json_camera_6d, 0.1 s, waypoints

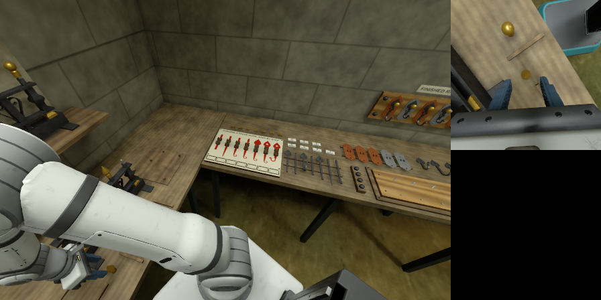R -414 383 583, 18 56 80, 70 50 -51, 48. Base. Camera 774, 0 -72 -70
{"arm": {"position": [-0.414, 0.383, 0.583], "rotation": [0.694, -0.654, 0.302, 0.696, 0.504, -0.511], "gripper": 0.048}, "base": [0.000, 0.000, 0.000]}

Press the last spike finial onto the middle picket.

{"arm": {"position": [-0.414, 0.398, 0.597], "rotation": [0.687, -0.658, 0.308, 0.704, 0.498, -0.506], "gripper": 0.048}, "base": [-0.001, 0.000, 0.000]}
